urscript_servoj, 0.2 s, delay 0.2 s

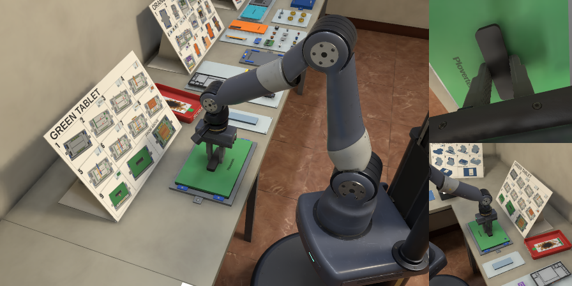R joints 35 26 98 0 55 -94, 384 -225 815, 0 0 -100, 86 -51 0, 25. Torso joints 359. Camera 540 626 1673, -13 -72 -68, -98 18 0
servoj([0.6075, 0.4565, 1.7191, 0.0012, 0.9647, -1.6487])
rq_move(197)
set_torso([0.359])

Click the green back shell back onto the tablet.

servoj([0.6077, 0.4453, 1.7098, 0.0013, 0.9861, -1.6489])
rq_move(158)
